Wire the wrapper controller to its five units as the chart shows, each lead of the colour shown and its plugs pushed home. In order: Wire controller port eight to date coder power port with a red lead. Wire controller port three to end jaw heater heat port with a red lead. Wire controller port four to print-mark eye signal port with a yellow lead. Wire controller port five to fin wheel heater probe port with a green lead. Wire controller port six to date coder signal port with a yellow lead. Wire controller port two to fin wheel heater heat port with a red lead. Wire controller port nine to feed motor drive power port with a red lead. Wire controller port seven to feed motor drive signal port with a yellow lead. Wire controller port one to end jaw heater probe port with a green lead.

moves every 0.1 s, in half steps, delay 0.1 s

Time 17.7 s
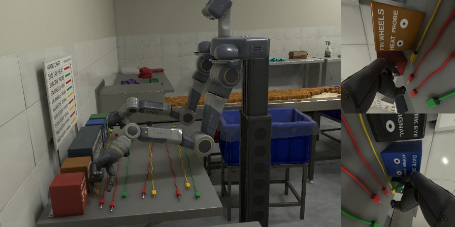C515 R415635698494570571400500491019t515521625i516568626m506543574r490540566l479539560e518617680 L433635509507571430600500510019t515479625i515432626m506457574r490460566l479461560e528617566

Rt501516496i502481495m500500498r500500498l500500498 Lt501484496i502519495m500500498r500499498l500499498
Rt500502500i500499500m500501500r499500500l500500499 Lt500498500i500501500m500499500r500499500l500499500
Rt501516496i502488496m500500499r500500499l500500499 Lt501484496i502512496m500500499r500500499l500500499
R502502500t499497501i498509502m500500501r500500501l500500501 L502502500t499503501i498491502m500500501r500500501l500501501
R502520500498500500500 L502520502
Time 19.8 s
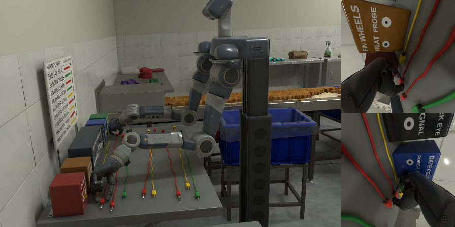C515 R414645698493571570400500490008t515530624i515563625m506543574r490540566l479539560e520617680 L432645509507570429599500510008t515470624i515437626m506456574r490460566l478461560e529617566

Rt500503500i500496500 Lt500497501i500506500
Rt500503500i500496500 Lt500496500i501506500
Rt500503500i501495500 Lt500498499i500503499
Ri500497499 Lt501492497i501508497m500500499r500500499l501499499
Rt501508498i501492497m500500498r500500498l500500498 Lt501486495i502513494m500500497r500500497l501500497
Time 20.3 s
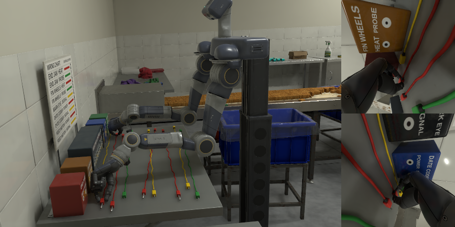C515 R414645698493571570400500490003t515533624i516559626m506543574r490540566l479539560e520617680 L432645510507570429599500510004t515468625i516442626m506456574r490460566l478461560e529617566

Rt501514495i502487494m500500497r500500497l501500497 L502498500t502483495i503516494l501500497
Rt502515495i503486495m500500497r500500497 Lm500500497r500500497l501500497
Rt502516495i503486495m500500497r500500497l501501497 Lt502484495m500500497r500500497l501499497
Rm500500497r500500497 Lm500500497r500500497
Rt502515495m500500497r500500497l500500498 L502498500m500500497r500500497l500500498
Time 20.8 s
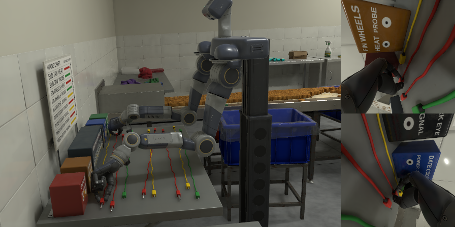C515 R414644698493571570400500490001t515535624i517558625m506544570r490540562l479540556e520617680 L433645510507570429599500510002t515466624i516443626m506456569r490460561l480460555e529617566

Rt502514495i501485494m500500497r500500497l500500498 Lm500500497r500500497l500500498
hold
Rm500500497r500501498l500501498 Lm500500497r499499498l500499498
R502494500 L502492502
R504472500500498500500m500500497r500501498l500501498 L502470504
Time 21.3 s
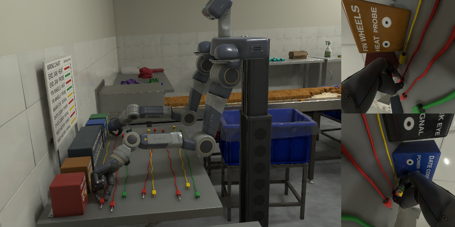C515 R414645698493571570400500490001t515534624i516558625m506544566r490541558l479540553e520617680 L433644509507570429599500510002t515466624i517443626m507456565r490459558l479460552e529617566

R506450499500494500500 L503448512500504500500m500499498r500499499l500499499
R512446495500482500500 L505448535500514500500
R517452489500472500500m500501499r499501499l500501499 L509460559500522500500
R519462490500470500500 L509466581500528500500r500499499
R517472491500472500500 L508470593500534500500
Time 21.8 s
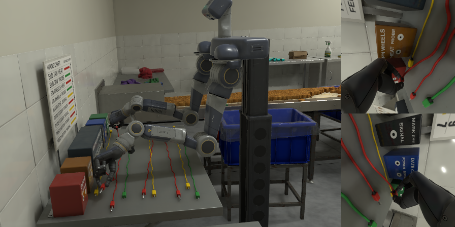C515 R416633696482571568403500475002t515534624i516558625m506544563r490542556l478542551e522618681 L433633519498570429600500498002t515466624i517443626m507455563r490458557l478459551e532618567

R517476489500472500500 L509472595500536498500
R517476487500468500500 L507472595500536498500
R517474487500464500500 L507474595500536500500
R519476488498464500500 L509474595502534500500
R517478487498464500500 L507476595502534500500
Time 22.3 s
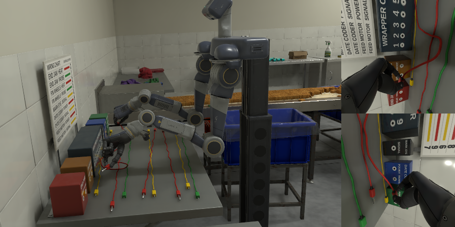C515 R420626692462571559416500446002t515534624i516558625m506545563r490542556l478542550e529620683 L434626546474570434593500464002t515466624i517443626m507455563r490458556l478459551e540621571

R515482487500464500500 L504480593500536500500
R513486487500464500500 L504486593500536500500
R511490489500464500500 L502490591500536498500t503484495r500499500
R511494489500464500500 L500496592500536498500
R509498487500466500500 L498500592502536500500
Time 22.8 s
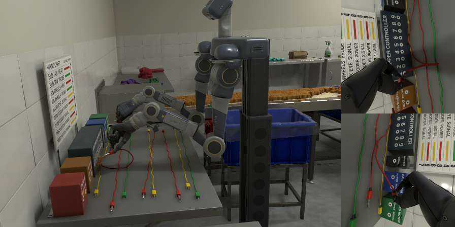C515 R423622688444571543439500420002t515534624i516558625m506545563r490542556l478542550e532621684 L434621573454570446575499434002t515466624i517443626m507455563r490457556l478459551e542621572

R505502486500466500500 L496504590502536500500
R505506488500464500500 L494508590502536500500
R503510488500464500500 L492512590500536500500
R501512488500464500500 L490514591500536500500
R501514488500464500500 L490514589502536500500
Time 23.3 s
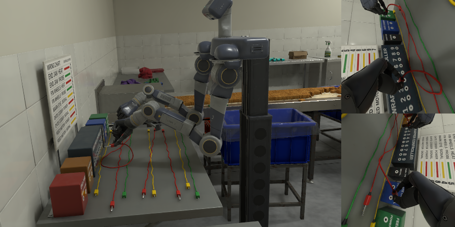C515 R423624684433571521470500405002t515534624i516558625m506545563r490542556l478542550e530620687 L431624599438571465548499412002t515466624i517443626m507455563r490457556l478459551e539620572

R501514488500466500500 L490514589502536500500
R501512488500470500500 L490516587502536500500
R499512490500474500500 L490516583502534500500
R495518490500474500500 L488516567500528500500
R489524489500474500500 L484518547500520502500
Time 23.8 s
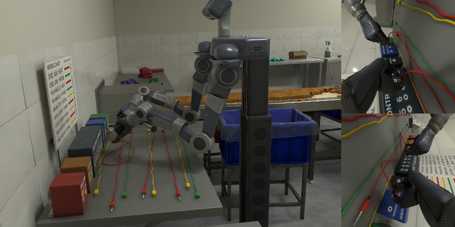C515 R423628680429570501499500400002t515534624i516558625m506545563r490542556l478542550e525619690 L428629625431571488517499401002t515466624i517443626m507455563r490457556l478459551e530618572

R483524490500482500500 L482522522502510502500
R482522494 L482524504502504500500
R490514495 L488514497
R496506498500500500500 L494506495
hold
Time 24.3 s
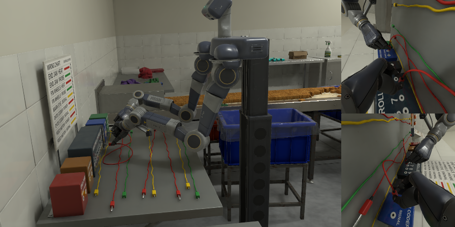C515 R418634678429571493510500400002t515534624i516558625m506545563r490542556l478542550e520617692 L423634629430571493510499400002t515466624i517443626m507455563r490457556l478459551e525616573

Lt504485495
hold
hold
hold
hold
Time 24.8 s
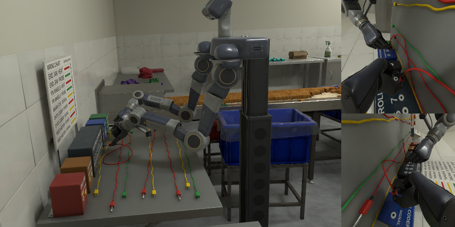C515 R418634678429571493510500400002t515534624i516558625m506545563r490542556l478542550e520616692 L422634629430571493510500400002t517466624i517443626m507455563r490457556l478459551e524616573

R502498498
R502498496 L504500498
hold
L502498498
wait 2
R500498498 L500498500500502500500
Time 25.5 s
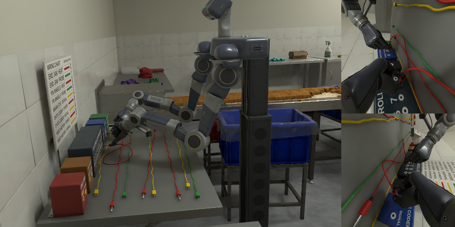C515 R418634678430571493510500400002t515534624i516558625m506545563r490542556l478542550e520616692 L423634629430571493510500400002t517466624i517443626m507455563r490457556l478459551e525616573

R496498498 L498496500500504502500
R492498497500502498500 L494496497500504504500
R492498497 L492496497500504502500t501485495
R488496497 L488496497
R484496497 L484498497
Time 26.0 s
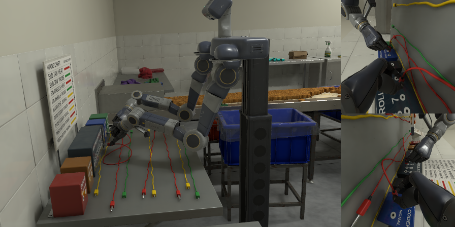C515 R416634677430571493509499400002t515534624i516558625m506545563r490542556l478542550e518616692 L421634629429570495507499400002t516466624i517443626m507455563r490457556l478459551e523615572

R482498496 L482498496
R480498496 L482498496
R484496499 L484498495
Rt500515495i502486496r500501500
hold
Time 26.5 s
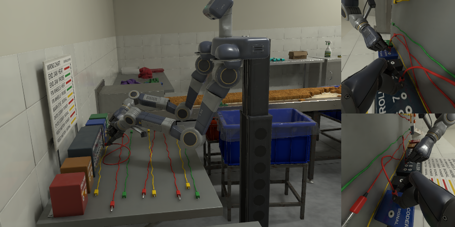C515 R412633677430571493509499400002t516534624i516558625m506545563r490542556l478542550e514614693 L417633629429570495506499400002t517466624i517443626m507455563r490457556l478459551e520613572

hold
R498498500
hold
hold
Rt502525490i505476489l500500501 L496498498500500502500t501475490i504525488m500500501l500500501
R496498502500498502500t504533484i507468482 L496498498500502502500t503467484i506533481
